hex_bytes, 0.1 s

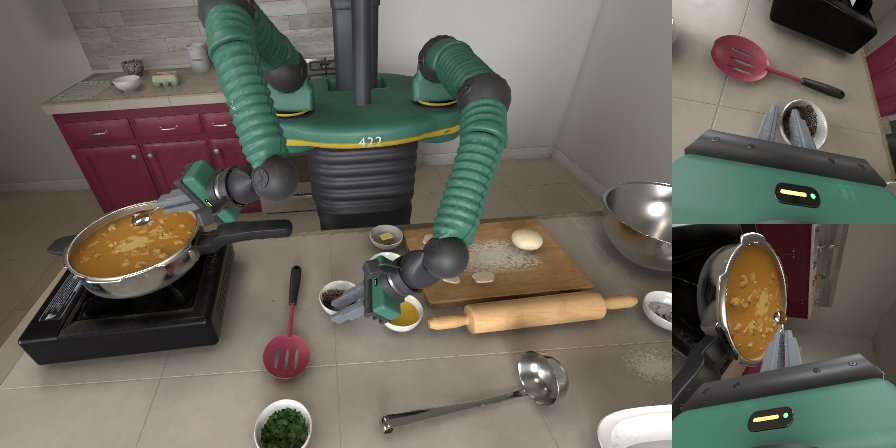R -337 371 576, -88 35 32, -41 -91 -13, 6. L -25 589 489, -69 70 19, 6 -21 98, 22. Base. Camera 626, -3 60 80, 100 5 0

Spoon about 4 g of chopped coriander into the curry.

800800800800800800FF982B80D7C7800800800CDB800800800
